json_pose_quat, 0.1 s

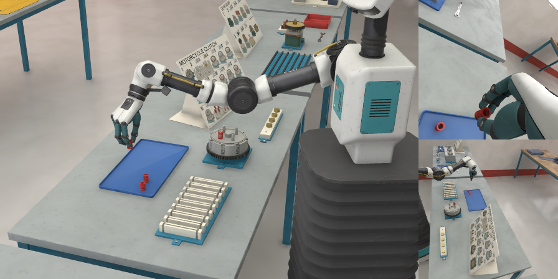R 687 -175 185, 0 0 -100, 65 76 0, 11, tips 15 33 125, 25 59 126, 7 59 125, -10 43 56, -22 42 50. Base. Camera 517 1468 1054, -5 -88 -47, -100 5 1
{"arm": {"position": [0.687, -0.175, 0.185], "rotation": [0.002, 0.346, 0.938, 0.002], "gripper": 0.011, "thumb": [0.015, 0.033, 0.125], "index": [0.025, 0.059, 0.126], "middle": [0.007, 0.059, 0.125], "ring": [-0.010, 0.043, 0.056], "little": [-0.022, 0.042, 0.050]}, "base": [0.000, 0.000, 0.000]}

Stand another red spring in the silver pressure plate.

{"arm": {"position": [0.686, -0.175, 0.209], "gripper": 0.000, "thumb": [0.018, 0.046, 0.120], "index": [0.023, 0.051, 0.123], "middle": [0.006, 0.054, 0.123], "little": [-0.021, 0.041, 0.051]}}
